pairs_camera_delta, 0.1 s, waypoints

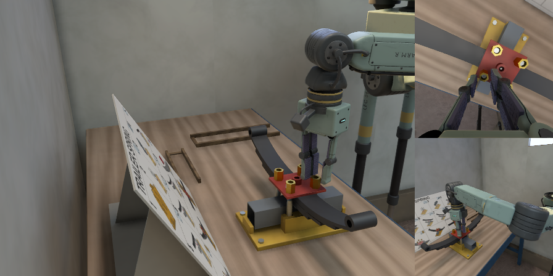R 224 68 802, 3 92 38, -65 -27 71, 27. Base. Camera 515, -3 -92 -39

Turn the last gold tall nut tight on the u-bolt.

position x=-4 y=-1 z=+2 rotation rx=-1.5 ry=-48.0 rz=-19.5 | base forward=+0 left=+0 turn_left=+0.0
